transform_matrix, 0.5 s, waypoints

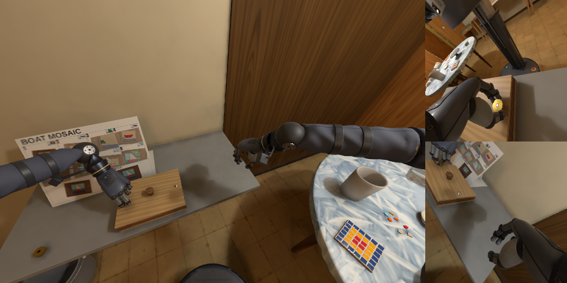R 483 -123 175, 0 0 -100, 70 71 0, 21, tips 15 29 124, 24 64 125, 6 64 125, -10 40 66, -22 39 60. L 389 354 66, 1 -1 -100, 61 79 0, 21, tips 17 -28 124, 24 -64 125, 6 -64 125, -10 -43 56, -22 -42 51. Base. Camera 133 0 615, 73 0 -68, -1 -100 0
right matrix: -0.713 0.701 0.003 0.483 0.701 0.713 -0.002 -0.123 -0.003 0.000 -1.000 0.175; gripper: 0.021; thumb: 0.015 0.029 0.124; index: 0.024 0.064 0.125; middle: 0.006 0.064 0.125; ring: -0.010 0.040 0.066; little: -0.022 0.039 0.060
left matrix: -0.792 0.611 0.005 0.389 0.611 0.792 -0.009 0.354 -0.010 -0.004 -1.000 0.066; gripper: 0.021; thumb: 0.017 -0.028 0.124; index: 0.024 -0.064 0.125; middle: 0.006 -0.064 0.125; ring: -0.010 -0.043 0.056; little: -0.022 -0.042 0.051
base: 0.000 0.000 0.000

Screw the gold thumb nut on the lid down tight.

right matrix: -0.713 0.701 -0.001 0.483 0.701 0.713 0.004 -0.124 0.004 0.003 -1.000 0.174; index: 0.024 0.065 0.125; middle: 0.006 0.065 0.125; ring: -0.010 0.040 0.065; little: -0.021 0.039 0.060
left matrix: -0.268 0.963 -0.002 0.389 0.963 0.268 -0.002 0.353 -0.001 -0.002 -1.000 0.066; gripper: 0.006; thumb: 0.015 -0.051 0.116; index: 0.022 -0.053 0.121; middle: 0.006 -0.055 0.121; ring: -0.010 -0.043 0.055; little: -0.021 -0.041 0.051
base: 0.000 0.000 -0.001
